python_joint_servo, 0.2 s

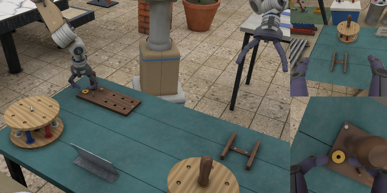R joints 18 53 -68 90 -54 -30 32, 150 -364 32, -17 4 -98, 23 97 0, 40, tips 0 -29 130, 0 28 130. L joints 13 31 0 107 -62 -37 144, 493 269 308, 69 -37 -62, -47 -88 0, 126, tips 0 74 146, 0 -74 147. Torso joints 725. Base. Camera 1320 -216 776, -82 9 -57, 11 99 0
right.servo_j([0.307, 0.925, -1.190, 1.572, -0.939, -0.532, 0.556])
right.gripper.move(0.040)
right.move_thumb(0.000, -0.029, 0.130)
right.move_index(0.000, 0.028, 0.130)
left.servo_j([0.221, 0.533, 0.008, 1.864, -1.074, -0.639, 2.510])
left.gripper.move(0.126)
left.move_thumb(0.000, 0.074, 0.146)
left.move_index(0.000, -0.074, 0.147)
torso.move(0.725)
base.move(0.000, 0.000, 0.000)

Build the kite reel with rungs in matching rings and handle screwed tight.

right.servo_j([0.308, 0.920, -1.191, 1.558, -0.933, -0.527, 0.546])
right.move_index(0.000, 0.028, 0.131)
left.move_thumb(0.000, 0.075, 0.146)
